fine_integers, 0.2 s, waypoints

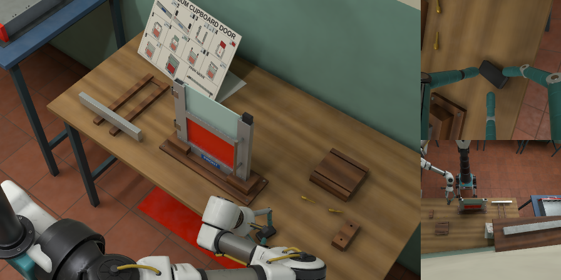R 565 -212 45, 50 -18 -85, -80 28 -53, 44, tips 0 -29 199, 24 14 199, -25 14 199. Base. Camera -183 -604 1569, 48 38 -79, 62 -79 0
56488,-21152,4487,-15905,22457,-6495,4394,0,-2853,19926,2423,1405,19906,-2481,1418,19939,0,0,0

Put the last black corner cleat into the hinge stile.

57144,-21396,2528,-15906,22432,-6495,4398,0,-2872,19930,2451,1420,19913,-2503,1438,19946,8,-2,0
